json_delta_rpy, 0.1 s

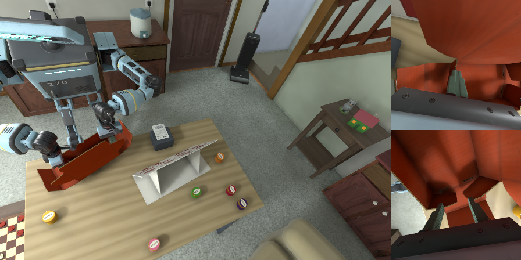R 538 -121 80, 0 0 -100, 100 9 0, 57. L 535 135 129, 29 1 -96, 7 -100 2, 0. Base. Camera 1197 116 1075, -49 40 -78, 44 88 17

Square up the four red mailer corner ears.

{"left": {"position": {"x": -7.5, "y": 22.5, "z": 5.4}, "rotation": {"roll": -1.0, "pitch": 2.5, "yaw": -0.4}}}
